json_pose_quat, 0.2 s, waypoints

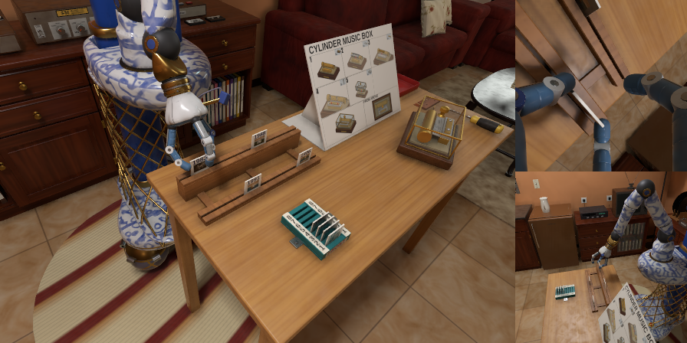R 506 -69 104, 54 1 -84, 43 -86 27, 53, tips 0 -36 146, 28 16 146, -30 19 146. Base. Camera 977 -314 555, -56 49 -67, 61 79 7
{"arm": {"position": [0.506, -0.069, 0.104], "rotation": [0.069, 0.925, 0.252, 0.274], "gripper": 0.053, "thumb": [0.000, -0.036, 0.146], "index": [0.028, 0.016, 0.146], "middle": [-0.030, 0.019, 0.146]}, "base": [0.000, 0.000, 0.000]}

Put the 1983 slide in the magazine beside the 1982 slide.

{"arm": {"position": [0.510, -0.066, 0.117], "rotation": [0.067, 0.926, 0.252, 0.273], "gripper": 0.038, "thumb": [0.000, -0.033, 0.146], "index": [0.028, 0.017, 0.146], "middle": [-0.027, 0.016, 0.146]}}
